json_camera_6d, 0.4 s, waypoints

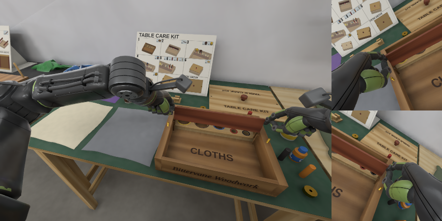R 313 79 396, -17 75 64, 24 -60 76, 0, tips 32 78 94, 29 110 121, 5 40 64, -10 38 59, -22 38 54. L -1 31 457, 17 80 58, -22 61 -76, 0, tips 33 -78 95, 29 -110 121, 6 -40 64, -10 -38 59, -22 -38 54. Base. Camera 414, 0 -78 -63
{"right": {"position": [0.313, 0.079, 0.396], "rotation": [-0.955, -0.286, 0.082, 0.245, -0.599, 0.762], "gripper": 0.000, "thumb": [0.032, 0.078, 0.094], "index": [0.029, 0.110, 0.121], "middle": [0.005, 0.040, 0.064], "ring": [-0.010, 0.038, 0.059], "little": [-0.022, 0.038, 0.054]}, "left": {"position": [-0.001, 0.031, 0.457], "rotation": [0.961, 0.002, -0.278, -0.223, 0.605, -0.764], "gripper": 0.000, "thumb": [0.033, -0.078, 0.095], "index": [0.029, -0.110, 0.121], "middle": [0.006, -0.040, 0.064], "ring": [-0.010, -0.038, 0.059], "little": [-0.022, -0.038, 0.054]}, "base": [0.000, 0.000, 0.000]}

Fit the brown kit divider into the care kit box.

{"right": {"position": [0.311, 0.080, 0.398], "rotation": [-0.958, -0.277, 0.068, 0.228, -0.602, 0.765], "gripper": 0.000, "thumb": [0.033, 0.079, 0.095], "index": [0.035, 0.110, 0.121], "middle": [0.005, 0.041, 0.064], "ring": [-0.010, 0.038, 0.059], "little": [-0.022, 0.038, 0.054]}, "left": {"position": [0.002, 0.033, 0.458], "rotation": [0.956, 0.012, -0.294, -0.241, 0.604, -0.759], "gripper": 0.000, "thumb": [0.033, -0.078, 0.095], "index": [0.035, -0.110, 0.121], "middle": [0.006, -0.040, 0.064], "ring": [-0.010, -0.038, 0.059], "little": [-0.022, -0.038, 0.054]}, "base": [0.000, 0.000, 0.000]}
